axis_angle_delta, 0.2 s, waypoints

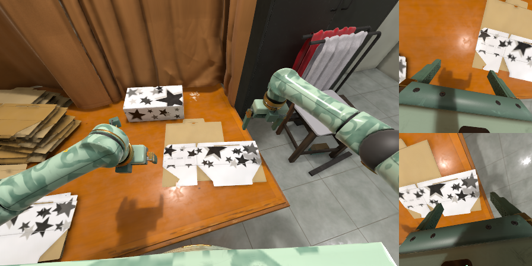R 538 -259 178, 0 8 -100, 0 -100 -8, 110. L 394 185 208, 34 2 -94, 0 -100 -2, 110. Base. Head -3 53. Camera 111 -4 716, 60 -3 -80, -5 -100 0

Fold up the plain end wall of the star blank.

right position: 0.0 0.0 -2.0; rotation: 0.93 -0.34 -0.16 0.1
left position: 0.0 0.0 -2.0
base: 0.0 0.0 0.0
